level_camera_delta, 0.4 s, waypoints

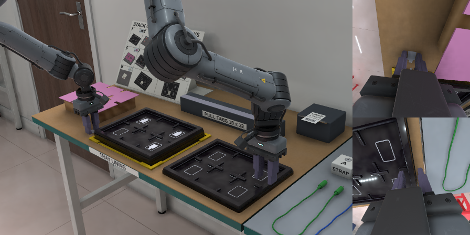R 197 683 1050, 0 100 0, 69 0 -72, 32. L -353 720 1478, 0 100 0, 73 0 69, 23. Base. Camera 732, -3 42 90, 100 7 0

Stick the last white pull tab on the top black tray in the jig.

R499500501 L497502502500553500500
